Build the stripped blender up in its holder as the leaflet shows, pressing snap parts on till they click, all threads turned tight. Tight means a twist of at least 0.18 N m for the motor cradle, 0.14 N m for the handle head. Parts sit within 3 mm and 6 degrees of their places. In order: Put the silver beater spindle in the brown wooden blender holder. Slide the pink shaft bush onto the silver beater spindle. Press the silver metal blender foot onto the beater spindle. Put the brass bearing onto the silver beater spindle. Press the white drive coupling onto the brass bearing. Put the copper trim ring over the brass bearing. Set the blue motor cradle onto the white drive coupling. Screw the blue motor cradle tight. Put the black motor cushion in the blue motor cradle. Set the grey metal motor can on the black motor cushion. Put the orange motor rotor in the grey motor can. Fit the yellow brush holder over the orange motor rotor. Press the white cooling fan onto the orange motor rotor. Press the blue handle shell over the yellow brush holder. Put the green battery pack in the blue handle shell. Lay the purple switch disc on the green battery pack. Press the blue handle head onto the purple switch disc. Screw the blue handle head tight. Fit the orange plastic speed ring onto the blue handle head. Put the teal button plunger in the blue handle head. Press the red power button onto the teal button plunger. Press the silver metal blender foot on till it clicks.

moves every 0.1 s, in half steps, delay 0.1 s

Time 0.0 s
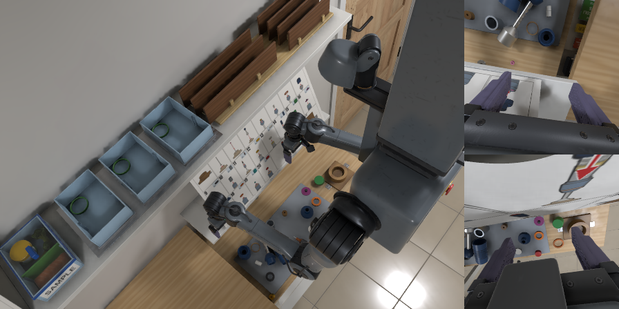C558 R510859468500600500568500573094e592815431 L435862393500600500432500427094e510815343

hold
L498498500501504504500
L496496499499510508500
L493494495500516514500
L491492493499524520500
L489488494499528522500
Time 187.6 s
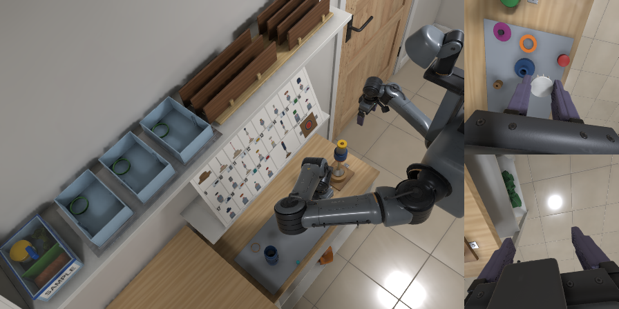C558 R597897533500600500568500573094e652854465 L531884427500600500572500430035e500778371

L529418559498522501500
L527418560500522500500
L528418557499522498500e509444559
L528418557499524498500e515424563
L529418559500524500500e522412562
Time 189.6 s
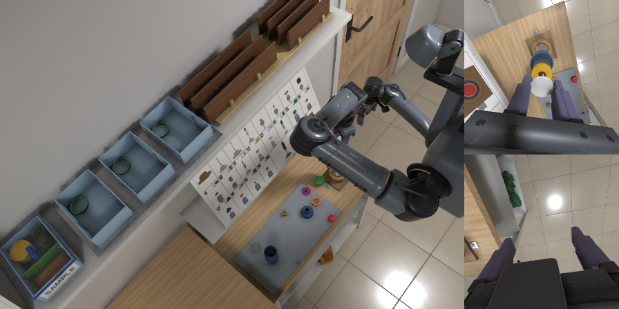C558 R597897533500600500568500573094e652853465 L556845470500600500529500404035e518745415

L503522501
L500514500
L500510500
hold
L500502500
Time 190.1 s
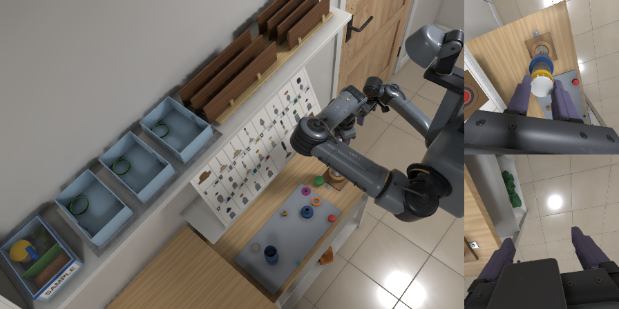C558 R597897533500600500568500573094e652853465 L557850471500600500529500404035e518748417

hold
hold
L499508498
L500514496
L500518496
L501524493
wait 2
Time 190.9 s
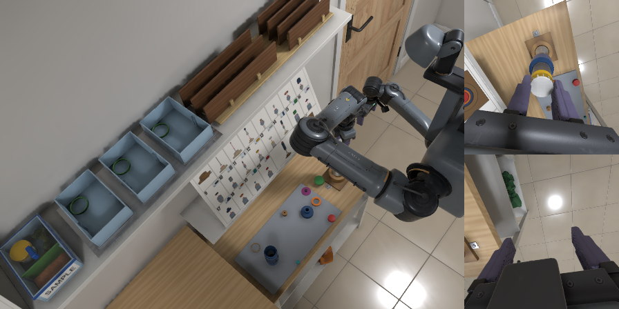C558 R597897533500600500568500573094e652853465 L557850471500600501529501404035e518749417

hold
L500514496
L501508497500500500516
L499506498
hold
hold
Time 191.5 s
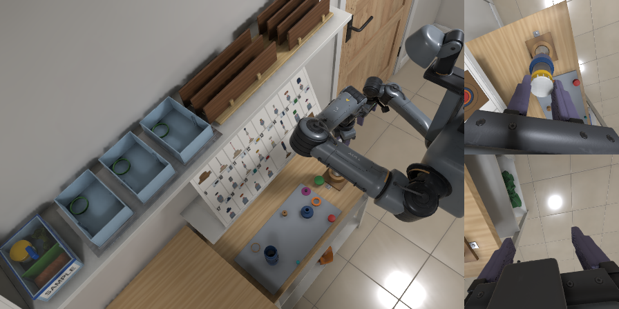C558 R597897533500600500568500573094e652853465 L557851470500600501529501404041e517749416

hold
hold
hold
L488500496
L476502490
L482502492e486522486
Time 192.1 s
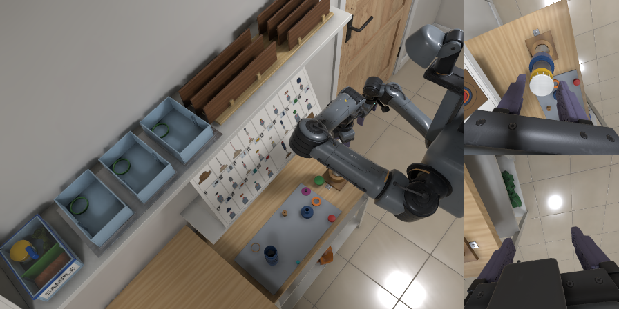C558 R597897533500600500568500573094e652853465 L555851470500600501530501404051e517749416

L495500498e479546487
Le481560491
Le487560495
Le492562497
L491502495500500500528e488546488
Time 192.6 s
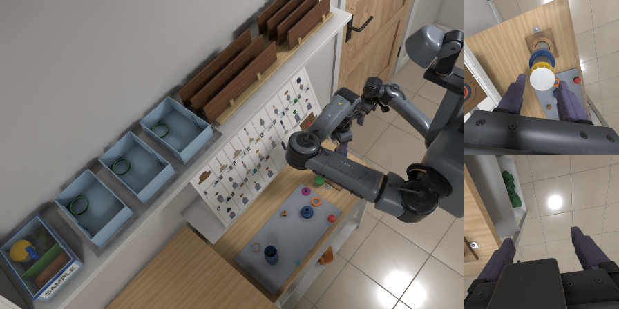C558 R597897533500600500568500573094e652853465 L553851469500600501529501404051e512761412

L469502483502498499500e482506468
L449502465504492498500e471468441
L444504443511482495500e461486406
L448502428517476493500
L452500421518472492500
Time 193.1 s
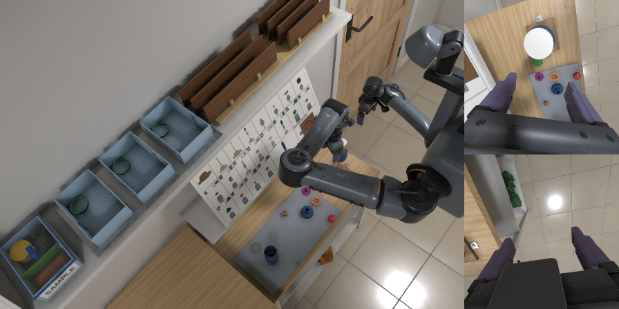C558 R597897533500600500568500573094e651854465 L543852460502600507538506408079e506763399

L452500422520470492500
L453500424520470492500
L452500422518472492500
L450500423518472492500
L450500423521470493500
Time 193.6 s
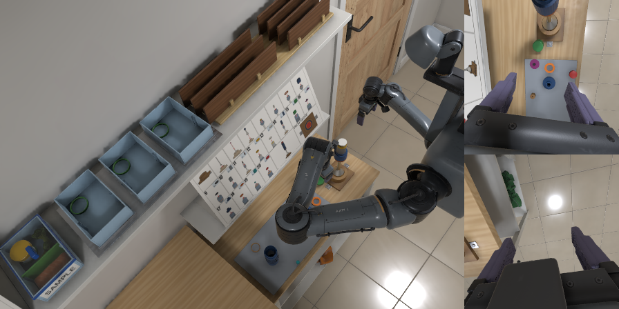C558 R597897533500600500568500573094e651854465 L530852438505596526563518424079e500769357

L450498423521470493500
L452498421520472492500
L450498423520472492500
L450500421518470492500
L450500421518470492500
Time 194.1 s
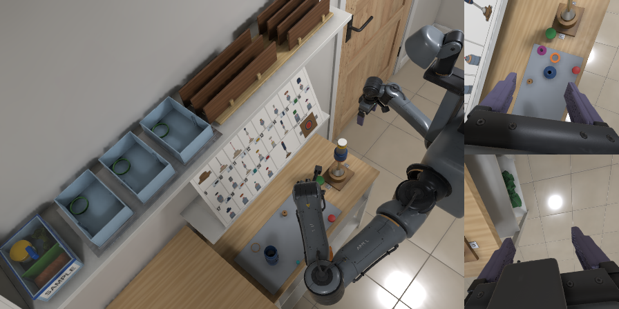C558 R597897533500600500568500573094e651854465 L515851415501588547584525452079e523772310

L450498421521470493500
L448498422521470493500e596500429
L449502424520472492500e588506446
L453510429520472492500
L457520433519470494500
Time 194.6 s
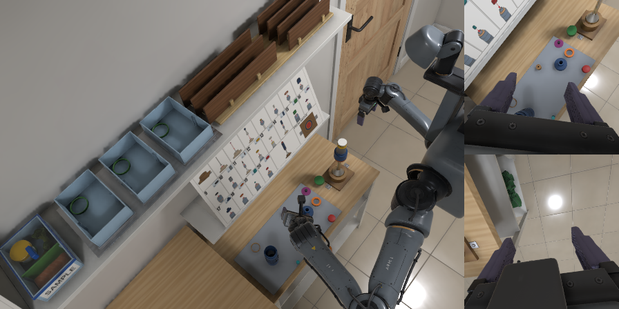C558 R597897533500600500568500573094e651854465 L502851396493579561594525479079e544772294

L460534441519470494500
L463548448521470493500e530514488
L468562455520472492500e519520494
L473572461518472492500e503526501
L474580463519470494500e486524508
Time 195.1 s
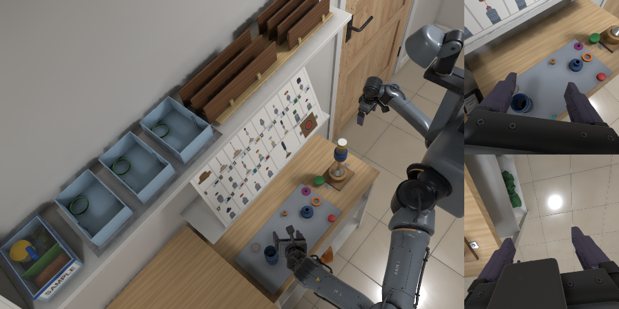C558 R597897533500600500568500573094e652853465 L491866380478566571597518513079e554776290

L477576466519472494500
L483556475514480496500
L487538484509486496500e461496516
L485532485507486497500e425470534
L488532486506488498500e408470549
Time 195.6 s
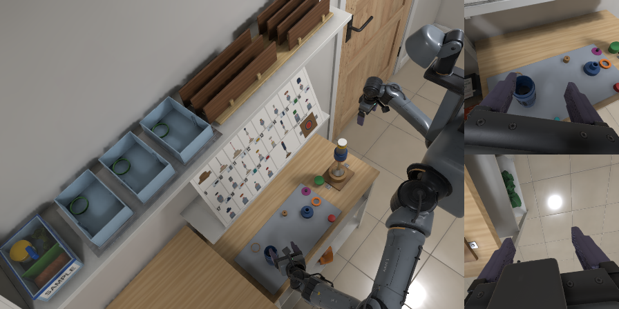C558 R597897533500600500568500573094e652853465 L487880374468559574594511532079e548779292

L491536489507488497500e410492559
L487546484512484497500
L482554477514480496500
L483554479514480496500
L486548482514482496500e464568559
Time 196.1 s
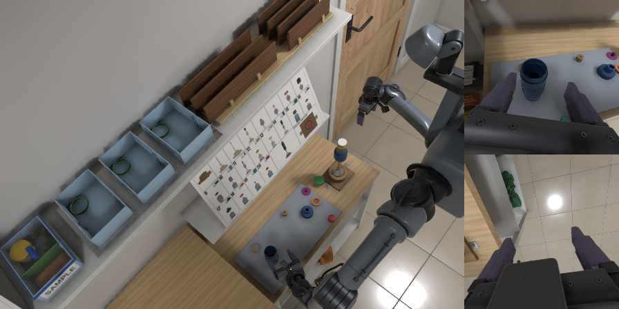C558 R597897533500600500568500573094e652853465 L482894368458553574588503548079e521783314

L489536485510486498500e486556534
L496518491504492500500
hold
L497498499500498500500
L498500501
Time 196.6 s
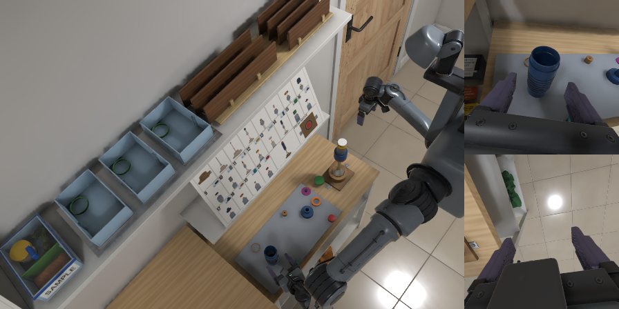C558 R597897533500600500568500573094e652853465 L481898366454549574585500553079e519791319

hold
hold
L493508509
L485518521e499518509
L479528537500502500500e501528513
L477536542e501534517
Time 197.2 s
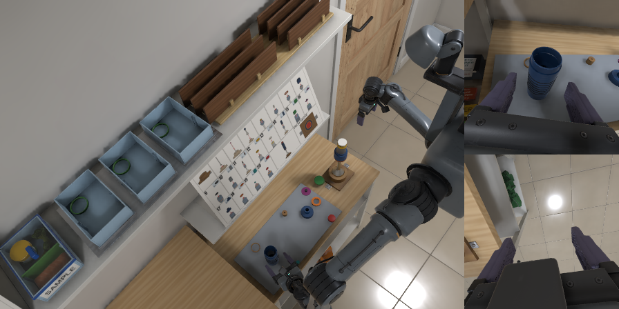C558 R597897533500600500568500573094e652853465 L479901369454550573585500553079e519794320

L478530535e503530512
L486520523e503520507
L491512515e502512506
L494510511e502508504
L496506506
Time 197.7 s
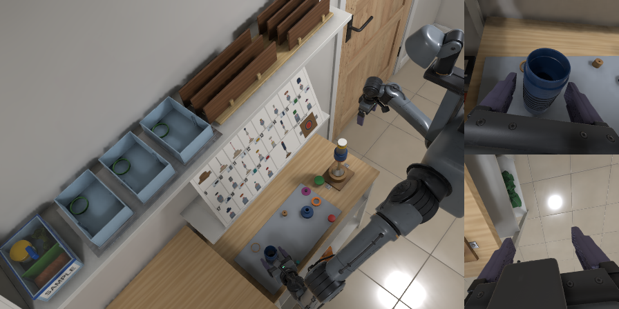C558 R597897533500600500568500573094e652853465 L475907376454550574585500553079e519800323

L498502501
hold
L500500500500500500460
L500500500500500500460
L500500500500500500460
hold
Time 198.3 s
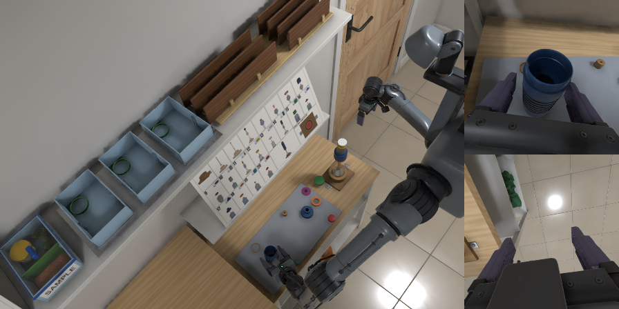C558 R597897533500600500568500573094e651854465 L474908377454550574585500553079e520800323

L500500500500500500460
L500500500500500500460
L500500500500500500490
L500500500500500500490
L500500500500500500490
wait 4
L500488500
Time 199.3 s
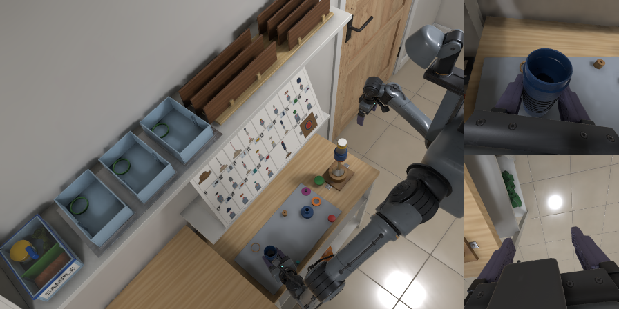C558 R597897533500600500568500573094e651854465 L474908377454550574585500553054e520800323

L503474501
L512456514498506501500
L527444532500512500500
L540438548500520500500
L551438561500526500500
